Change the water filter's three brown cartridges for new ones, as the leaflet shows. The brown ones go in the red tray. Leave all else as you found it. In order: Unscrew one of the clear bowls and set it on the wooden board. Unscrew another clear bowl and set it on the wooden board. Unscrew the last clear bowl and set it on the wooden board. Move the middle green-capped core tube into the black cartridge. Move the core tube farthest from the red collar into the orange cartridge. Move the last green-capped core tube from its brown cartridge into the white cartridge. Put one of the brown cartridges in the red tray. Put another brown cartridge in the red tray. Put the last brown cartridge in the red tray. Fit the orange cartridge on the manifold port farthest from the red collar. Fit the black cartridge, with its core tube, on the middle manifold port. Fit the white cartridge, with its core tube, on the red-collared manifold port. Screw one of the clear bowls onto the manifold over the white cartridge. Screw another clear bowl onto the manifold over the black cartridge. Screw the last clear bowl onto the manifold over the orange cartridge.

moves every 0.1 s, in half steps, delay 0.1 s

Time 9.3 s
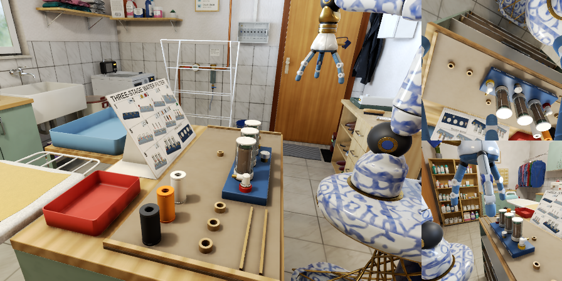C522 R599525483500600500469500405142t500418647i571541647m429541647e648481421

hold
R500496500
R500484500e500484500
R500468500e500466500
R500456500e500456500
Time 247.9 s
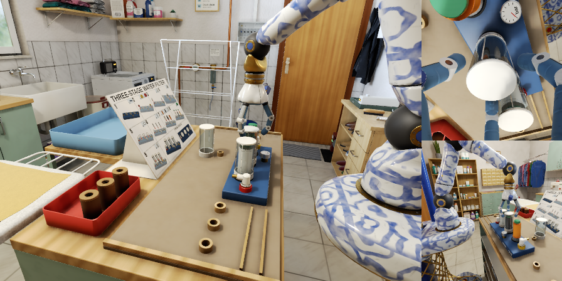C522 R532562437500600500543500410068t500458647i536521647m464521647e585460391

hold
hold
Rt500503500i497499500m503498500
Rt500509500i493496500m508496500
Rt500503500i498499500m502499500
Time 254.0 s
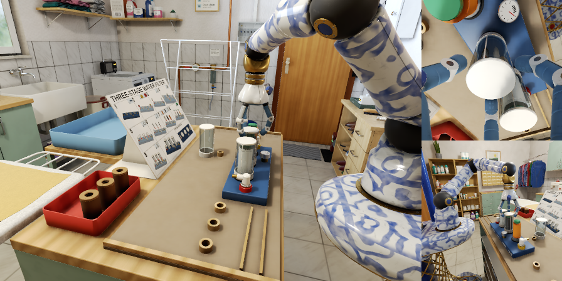C522 R532562437500600500529500404066t500458646i535520646m464520647e550484359

R502500501500476500500
R502500501498434499500
R500500500498404499500
R500498500500394500500e533464519
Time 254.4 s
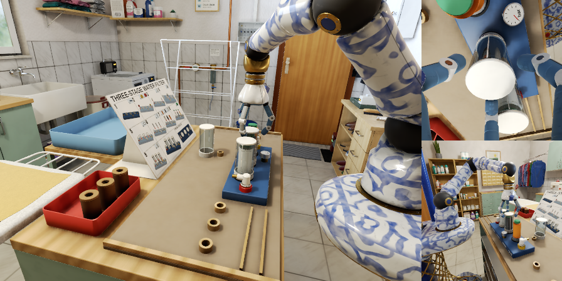C522 R533562437500600499558500419068t500458646i536521646m464521647e554479362

R500498500500394500500
R500500500500394500500
R500500500500392500500
R500498500500392500500
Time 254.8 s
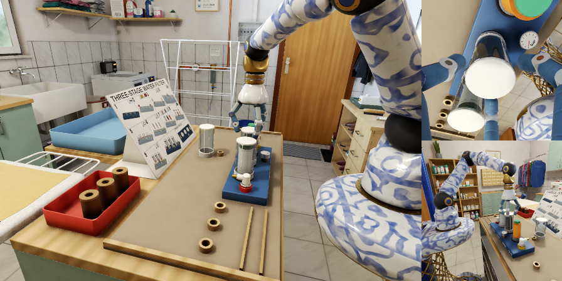C522 R532563437500600500599500486068t500458646i536521646m464521647e562471367

R500498500500394500500
R500500500500394500500
R500500500500394500500
R500498500497394501500
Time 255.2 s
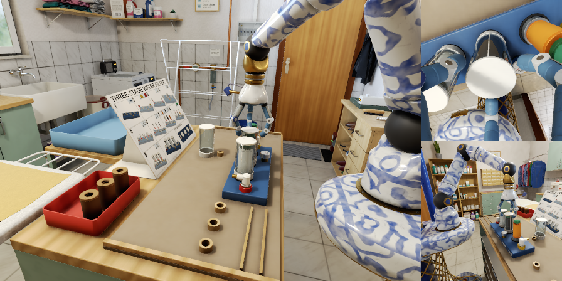C522 R532563437500600500579500562068t500458646i536521646m464521647e570465374

R502498501497394501500e525486525
R502500501500394500500
R500500500500394500500
R500500500498394499500
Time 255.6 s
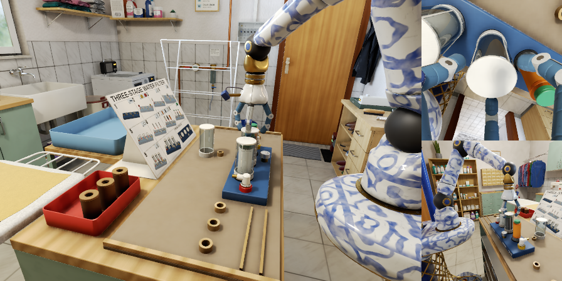C522 R533562437500600500511500599068t500458646i536521646m464521647e575463379

R500500500498392499500
R500500500500392500500
R500498500499394502500
R500500500497394501500
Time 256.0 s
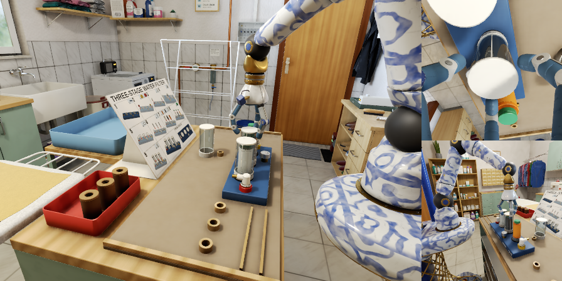C522 R533562437500600500435500576068t500458646i536521646m464521647e579461383

R500500500498394499500
R500500500500394500500e505498507
R500500500500394500500
R500500500500392500500
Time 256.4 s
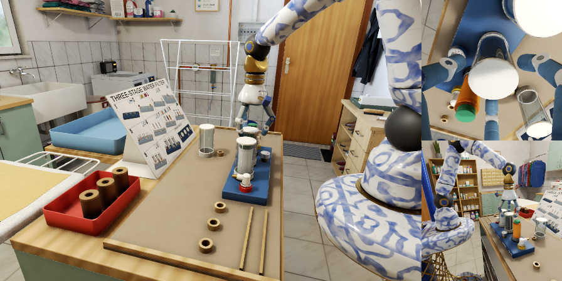C522 R533562437500600500401500517068t500458646i536521646m464521647e581460385

R499500502500392500500
R500498500498394499500
R500498500498394499500
R500500500499394502500
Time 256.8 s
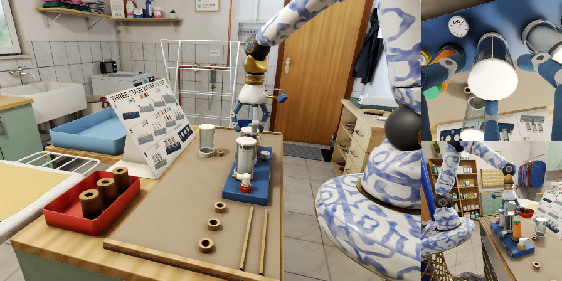C522 R533562437501600500426500433068t500458646i536521646m464521647e583460388

R500500500499394502500
R500500500500392500500
R500500500500392500500
R500500500500394500500
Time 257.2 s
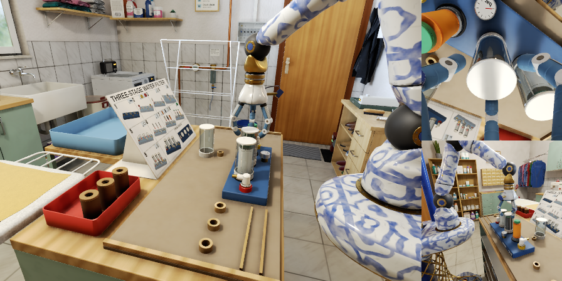C522 R532562438500600500487500401068t500458646i536521646m464521647e584460390

R501500498500418500500
R500500500500460500500
hold
hold
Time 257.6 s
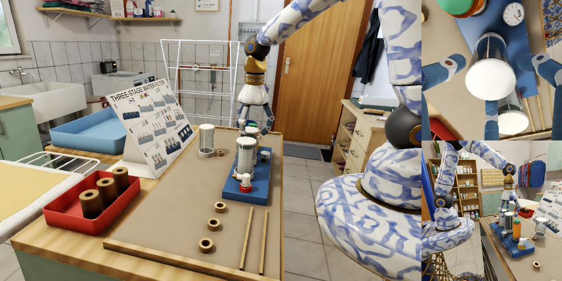C522 R533563437500600500544500410068t500458646i536521646m464521647e585460391

hold
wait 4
Rt500505500i496497500m505497500
Rt500511500i491494500m510495500
Rt500502500i499499500m501499500
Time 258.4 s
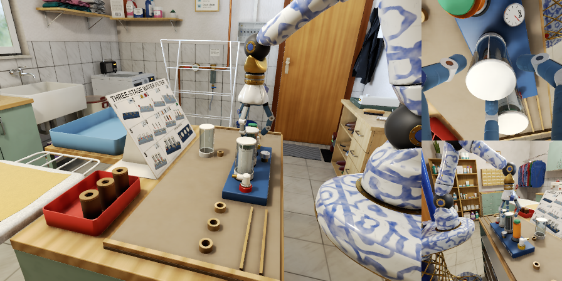C522 R532563438500600500543500410063t500461646i534520646m466520647e585460391

Rt500506499i492496498m508495498
Rt500512496i484491494m518490493
Rt500521493i474485489m527484488
R500500500500524500500t500520493m527485488e495502493
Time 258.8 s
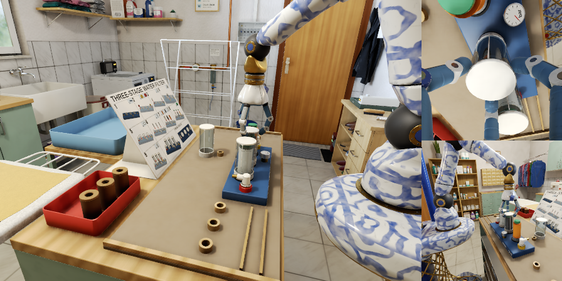C522 R532563437500600500543500410052t500466646i529516645m470517646e585460391

R500500500500566500500
R500500500500596500500
R500500500500606500500m525485488
R500500500500608500500i475488489
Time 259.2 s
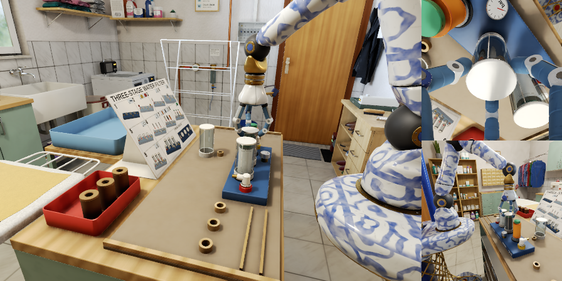C522 R532563437500600500493500400051t500467646i529516645m470517646e584460390

R502500501500608500500
R502500501500606500500
R500500500501606498500
R500500500501608498500
